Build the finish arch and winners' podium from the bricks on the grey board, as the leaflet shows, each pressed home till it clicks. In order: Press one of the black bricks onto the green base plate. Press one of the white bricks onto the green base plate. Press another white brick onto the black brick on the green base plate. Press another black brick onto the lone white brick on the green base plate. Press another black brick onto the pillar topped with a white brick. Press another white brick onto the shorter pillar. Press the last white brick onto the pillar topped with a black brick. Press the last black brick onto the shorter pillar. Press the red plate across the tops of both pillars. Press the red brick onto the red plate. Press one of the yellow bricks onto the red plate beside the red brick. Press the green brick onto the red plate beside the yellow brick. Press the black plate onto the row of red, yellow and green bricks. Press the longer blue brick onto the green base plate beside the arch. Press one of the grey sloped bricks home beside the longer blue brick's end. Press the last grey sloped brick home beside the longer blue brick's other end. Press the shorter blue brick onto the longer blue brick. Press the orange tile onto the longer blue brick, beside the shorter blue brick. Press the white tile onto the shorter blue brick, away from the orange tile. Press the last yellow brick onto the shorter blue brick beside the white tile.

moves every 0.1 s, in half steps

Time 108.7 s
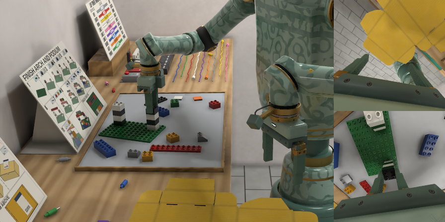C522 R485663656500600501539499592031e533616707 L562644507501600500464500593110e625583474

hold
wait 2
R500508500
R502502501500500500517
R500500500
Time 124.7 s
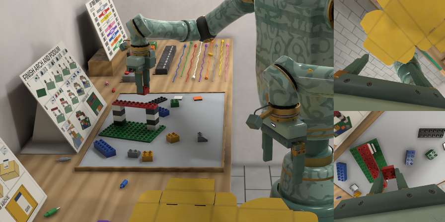C522 R475650671501600501549499587031e532609713 L561644507501600500464501593110e625583474

R423492462499482502500e441516431
R451510473499486502500
R478524487
R495522493
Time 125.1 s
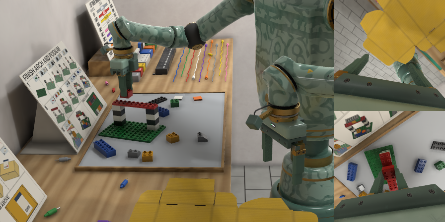C522 R464651666501600500541499591031e523612702 L561644507501600500464500593110e625583474

R499514497
R501506498
hold
hold
hold
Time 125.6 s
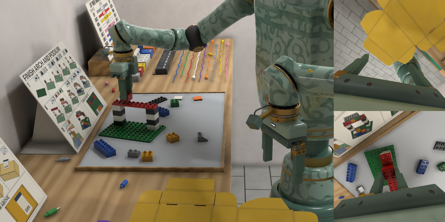C522 R464653666500600500540500591031e524614701 L561644507501600500464500593110e625583474

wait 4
R500500500
hold
hold
R500502500
R498504499
R498506499501502498500
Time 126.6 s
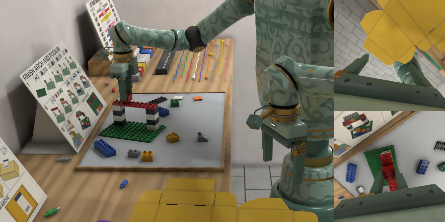C522 R463654666500600500540500591031e524614701 L561644507501600500464500593110e625583474

R500506500
R500506500500500500500
R500506500
R502510501
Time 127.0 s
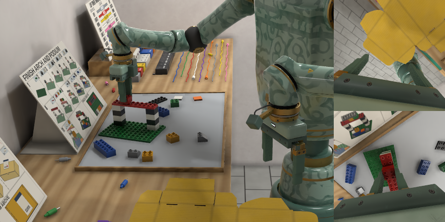C522 R463655665501600500541499591031e524614700 L561644507501600500464500593110e625583474

R502514501
R502518501
R502518501
hold
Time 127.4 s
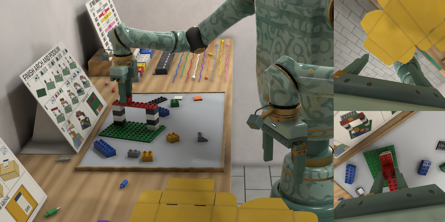C522 R463656665500600500541500591031e524615700 L562644507501600500464500593110e625583474

hold
hold
R502508501
R502502501501500498517
R502500501
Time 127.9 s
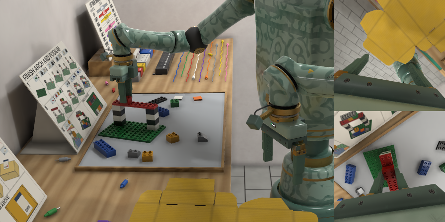C522 R463656666501600500541499591045e524615700 L561644507501600500464500593110e625583474

hold
hold
R501496498
R502474496500498500500
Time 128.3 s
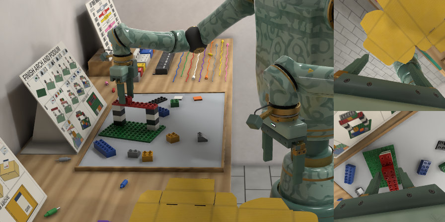C522 R463656665501600500541499591048e524615700 L561643507501600500464500593110e625583474

R504452487500496500500e488480505
R513452455499490502500
R522466424500486500500
R526492406500484500500e477506462
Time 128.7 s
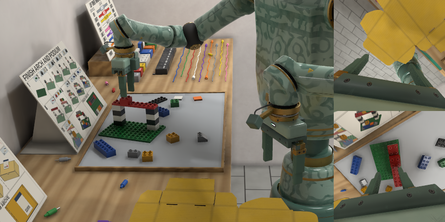C522 R466647656500600500535499594048e520611699 L561643507501600500464500593110e625583474

R527516400500482500500e484524446
R528528398500482500500e491532437
R530530399498484499500e495532433
R529532401497484501500e501530429
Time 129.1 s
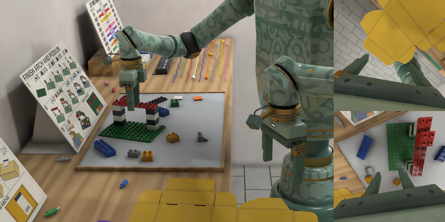C522 R473652634501600501522499597048e518617686 L561644507501600500464500593110e625583474

R529534401499484502500e503530426
R529534401500484500500e507528423
R527536404500484500500e509526422
R524540416499484502500
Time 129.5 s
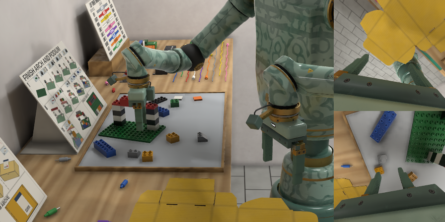C522 R479660613501600501510499599048e519622669 L561644507501600500464500593110e625583474

R521546430499486502500
R514540458499492502500
R506530483
R502522496497498501500
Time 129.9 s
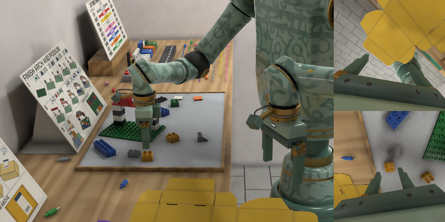C522 R482669602500600501503499600048e522625660 L561644507501600500464500593110e625583474

R500514500
R499504502500500500500
hold
R500500500
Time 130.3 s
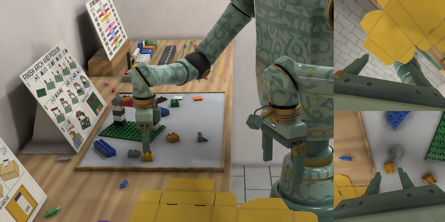C522 R482671602500600500503500600048e522626660 L561644507501600500464500593110e625583474

hold
hold
hold
R501508503
R502518505
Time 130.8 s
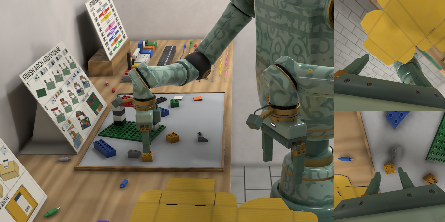C522 R482672602500600500503500600048e523626660 L561644507501600500464500593110e625583474

R501528503
R502530501
R502524501
R500516500
